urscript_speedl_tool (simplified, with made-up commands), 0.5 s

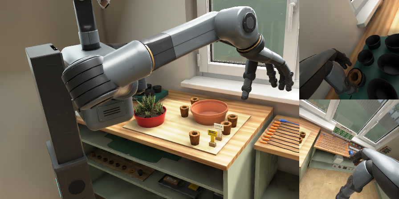R 272 316 746, 0 100 0, 90 0 44, 96, tips 17 -13 122, 29 106 123, 6 107 125, -18 107 121. L -145 629 1845, 0 100 -1, -93 0 -36, 57, tips 16 -7 124, 27 -81 125, 6 -82 125, -13 -41 59. Base. Camera 1520, -4 39 92, 99 10 0

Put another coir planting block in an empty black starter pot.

right: speedl(in_tool([0.000, 0.000, 0.000, 0.00, 0.00, 0.00]), a=5)
right: rq_move(0)
right: set_thumb([0.000, 0.000, 0.000])
right: set_index([0.000, 0.000, 0.000])
right: set_middle([0.000, 0.000, 0.000])
right: set_ring([0.000, 0.000, 0.000])
left: speedl(in_tool([0.119, -0.037, -0.047, 0.01, 0.00, 0.15]), a=5)
left: rq_move(47)
left: set_thumb([0.000, 0.008, 0.000])
left: set_index([0.003, -0.011, 0.000])
left: set_middle([0.000, -0.007, 0.000])
left: set_ring([0.000, 0.002, 0.009])
set_base([0.000, 0.000, 0.000])
